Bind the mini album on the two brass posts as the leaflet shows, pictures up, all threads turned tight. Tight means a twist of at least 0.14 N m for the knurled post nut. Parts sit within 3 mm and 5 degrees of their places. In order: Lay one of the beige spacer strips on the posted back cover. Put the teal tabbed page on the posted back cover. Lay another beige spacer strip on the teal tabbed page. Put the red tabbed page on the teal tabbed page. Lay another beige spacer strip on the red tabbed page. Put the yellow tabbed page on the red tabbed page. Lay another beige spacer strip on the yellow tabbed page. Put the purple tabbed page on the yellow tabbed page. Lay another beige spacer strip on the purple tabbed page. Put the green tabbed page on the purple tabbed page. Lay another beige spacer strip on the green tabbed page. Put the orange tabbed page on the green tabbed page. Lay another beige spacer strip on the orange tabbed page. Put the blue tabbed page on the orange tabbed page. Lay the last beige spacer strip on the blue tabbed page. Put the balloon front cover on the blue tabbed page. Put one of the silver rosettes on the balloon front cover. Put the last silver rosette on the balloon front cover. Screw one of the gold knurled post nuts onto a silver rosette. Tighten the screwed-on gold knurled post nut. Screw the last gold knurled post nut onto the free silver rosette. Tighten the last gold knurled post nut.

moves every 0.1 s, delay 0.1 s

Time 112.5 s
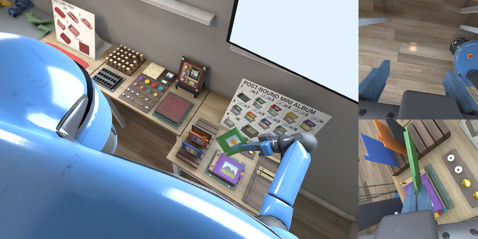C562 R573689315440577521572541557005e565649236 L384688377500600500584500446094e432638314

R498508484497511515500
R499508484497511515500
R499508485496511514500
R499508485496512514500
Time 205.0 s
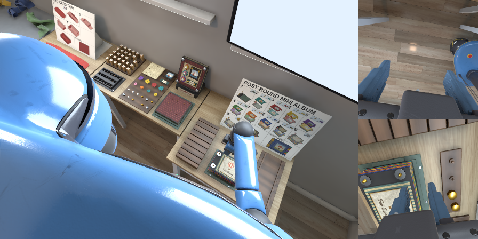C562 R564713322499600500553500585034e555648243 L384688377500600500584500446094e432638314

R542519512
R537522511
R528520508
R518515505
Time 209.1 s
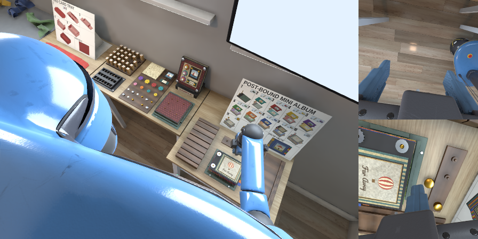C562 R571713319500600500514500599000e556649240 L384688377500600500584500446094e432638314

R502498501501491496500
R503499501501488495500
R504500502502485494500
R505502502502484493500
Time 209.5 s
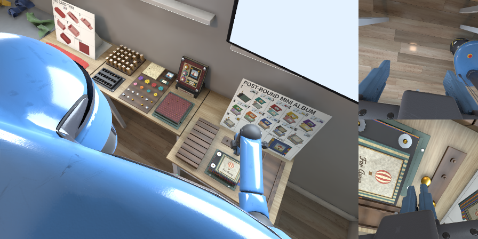C562 R572713319506600502498498600016e556649239 L384688377500600500584500446094e432638313

R504504502502484493500
R504506502502484493500
R505508502502484493500
R505509502502484493500
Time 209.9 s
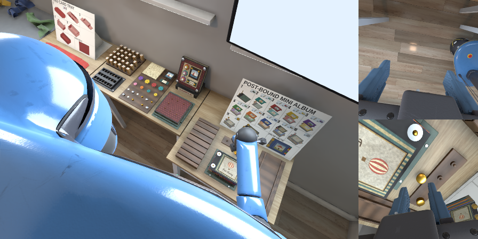C562 R574715320516598508473497596034e555650237 L384688377500600500584500446094e432638314

R504512503502484493500
R504514503502484493500
R504516502502485494500
R503517502502486495500
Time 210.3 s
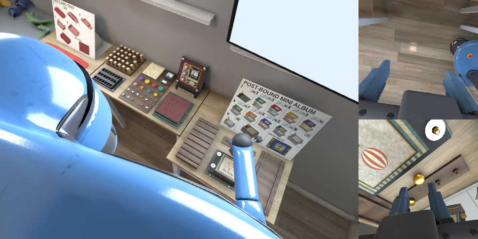C562 R576721321523596515450498587034e554650234 L384688377500600500584500446094e432638314

R502513502501490496500
R501508501501494497500
R500504500
hold
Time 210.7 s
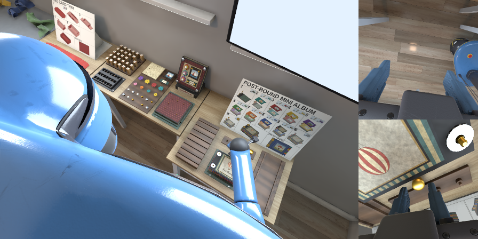C562 R577726322526594520439500579034e554651233 L384688377500600500584500446094e432638313

R500499500500500500500
hold
R501500500
R502504501
R502508502500501500500
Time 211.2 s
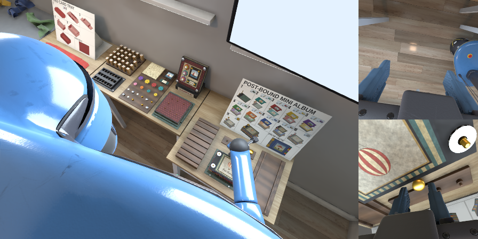C562 R577726322526594520439500579034e554651233 L384688377500600500584500446094e432638314

R503510502
R503511502500501500500
R503510502
R503507502
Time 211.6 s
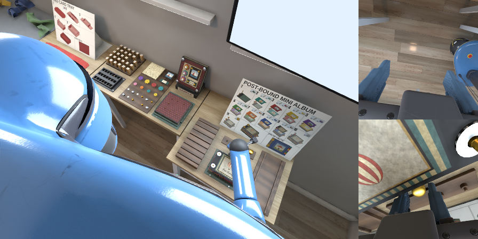C562 R578731323526594520440500580034e554650236 L384688377500600500584500446094e432638313

R501504501
hold
hold
hold
R500499499500500500466
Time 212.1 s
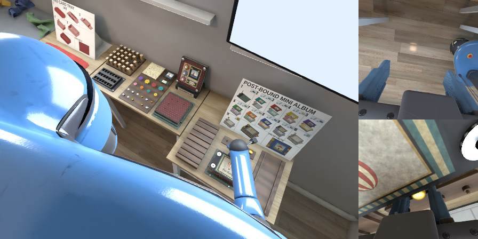C562 R579733324526594520440500580034e555650237 L384688377500600500584500446094e432638314

hold
R501500500
hold
hold
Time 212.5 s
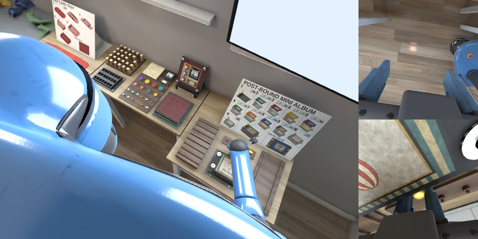C562 R579733324526594520440500580024e555650237 L384688377500600500584500446094e432638314

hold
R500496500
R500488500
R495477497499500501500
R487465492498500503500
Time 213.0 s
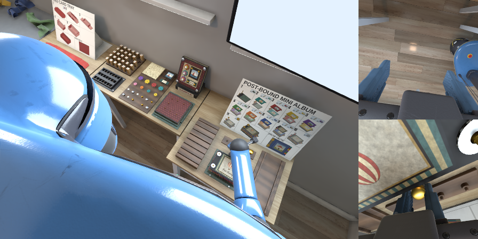C562 R579730323526594520440500580024e554650236 L384688377500600500584500446094e432638313

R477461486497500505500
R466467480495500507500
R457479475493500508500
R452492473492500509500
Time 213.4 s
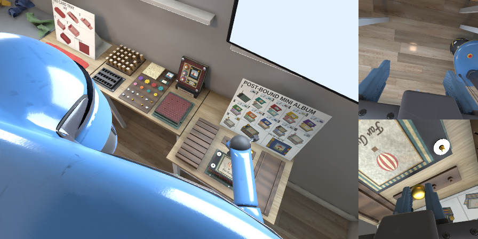C562 R569715318520597516440499580025e553651229 L384688377500600500584500446094e432638314

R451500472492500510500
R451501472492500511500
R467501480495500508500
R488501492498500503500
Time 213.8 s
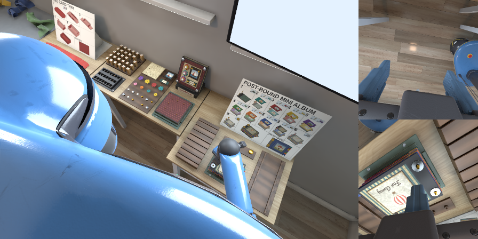C562 R548713306506600505440500580000e552652223 L384688377500600500584500446094e432638313

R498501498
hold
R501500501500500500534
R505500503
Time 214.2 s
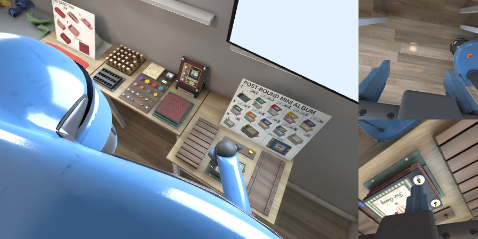C562 R545713304504600503440500580000e551652223 L384688377500600500584500446094e432638314

R510499506
R518498513499500501500
R525497520
R531497524499500501500
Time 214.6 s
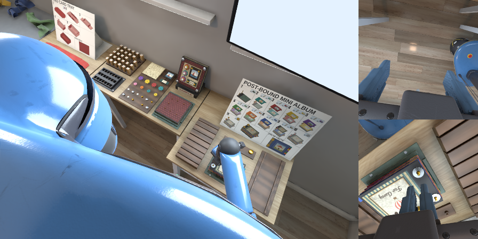C562 R550713307503600502440500580018e552652226 L384688377500600500584500446094e432638314

R534497526499500501500
R533496525499500501500
R529497522499500501500
R521498515
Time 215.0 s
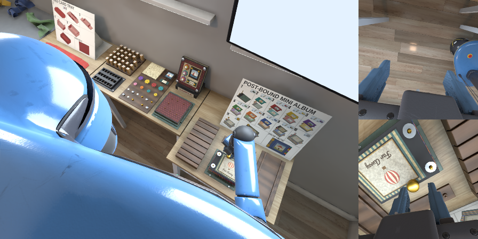C562 R564712318501600501440500580034e554650238 L384688377500600500584500446094e432638313

R512498509
R505498504500500500500
R501499501
hold
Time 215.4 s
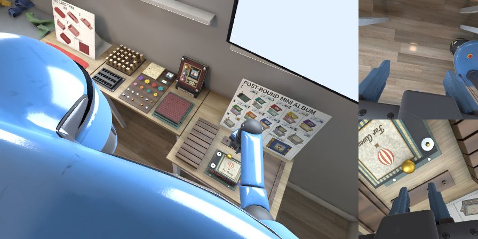C562 R570711323500600500440500580034e557648244 L384688377500600500584500446094e432638313

hold
R497501496
R494503491
R489506485
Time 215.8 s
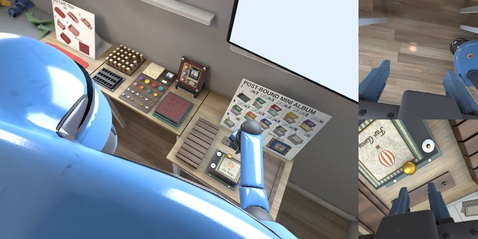C562 R569711321500600500440500580034e556648243 L384688377500600500584500446094e432638313

R486509481
R489512485
R494514491
R498513497
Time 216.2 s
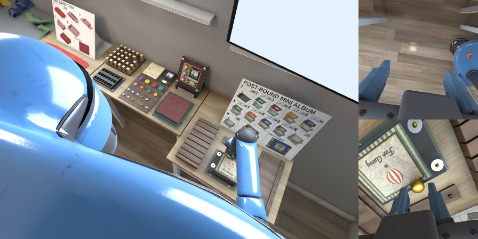C562 R564716315500600500440500580034e555650237 L384688377500600500584500446094e432638314

R500511500
hold
R500501499
hold
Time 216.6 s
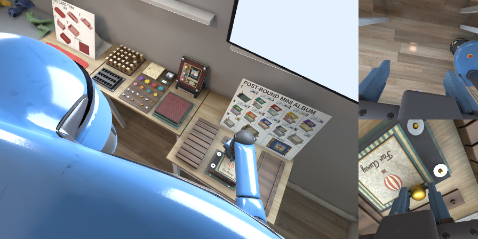C562 R564720315500600500440500580034e554650236 L384688377500600500584500446094e432638313

R500500499
R500500500501500500466
hold
hold
